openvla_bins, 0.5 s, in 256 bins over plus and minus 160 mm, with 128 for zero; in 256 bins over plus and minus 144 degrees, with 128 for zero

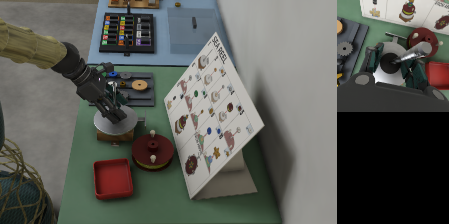R -153 -8 1194, 57 60 56, 3 66 -75, 55. Camera 881, 6 -74 -67

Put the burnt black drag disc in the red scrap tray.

129 111 112 128 128 128 101
